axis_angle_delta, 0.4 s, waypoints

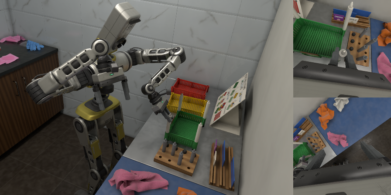R 408 -331 442, 42 -7 -91, -17 -98 0, 110. L 457 69 166, 69 17 -71, 25 -97 0, 19. Base. Camera 920 -898 936, -47 71 -52, 80 59 9

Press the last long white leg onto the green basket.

right position: 0.0 0.0 0.0
left position: 0.0 0.1 0.0; rotation: 0.43 0.90 -0.04 0.4; gripper: 4.5
